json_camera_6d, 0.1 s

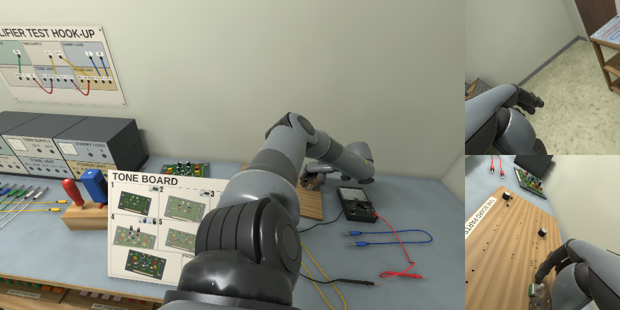R 312 123 823, -4 81 59, -80 -38 46, 13, tips 16 26 124, 25 67 125, 6 44 75, -13 40 67. L -531 338 -87, 0 81 58, 99 7 -10, 96, tips 17 13 122, 29 -106 123, 6 -107 125, -18 -107 121. Base. Head -83 35. Camera 608, 0 -81 -58
{"right": {"position": [0.312, 0.123, 0.823], "rotation": [-0.592, 0.456, -0.664, -0.805, -0.377, 0.458], "gripper": 0.013, "thumb": [0.016, 0.026, 0.124], "index": [0.025, 0.067, 0.125], "middle": [0.006, 0.044, 0.075], "ring": [-0.013, 0.040, 0.067]}, "left": {"position": [-0.531, 0.338, -0.087], "rotation": [0.121, -0.576, 0.808, 0.993, 0.070, -0.098], "gripper": 0.096, "thumb": [0.017, 0.013, 0.122], "index": [0.029, -0.106, 0.123], "middle": [0.006, -0.107, 0.125], "ring": [-0.018, -0.107, 0.121]}, "base": [0.000, 0.000, 0.000], "head": [-1.450, 0.619]}

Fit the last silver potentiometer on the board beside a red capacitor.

{"right": {"position": [0.313, 0.125, 0.823], "rotation": [-0.592, 0.455, -0.665, -0.804, -0.378, 0.458], "gripper": 0.006, "thumb": [0.016, 0.031, 0.124], "index": [0.024, 0.063, 0.125], "middle": [0.006, 0.044, 0.074], "ring": [-0.013, 0.040, 0.066]}, "left": {"position": [-0.531, 0.337, -0.087], "rotation": [0.121, -0.576, 0.809, 0.993, 0.070, -0.098], "gripper": 0.096, "thumb": [0.017, 0.013, 0.122], "index": [0.029, -0.106, 0.123], "middle": [0.006, -0.107, 0.125], "ring": [-0.018, -0.107, 0.121]}, "base": [0.000, 0.000, 0.000], "head": [-1.447, 0.619]}
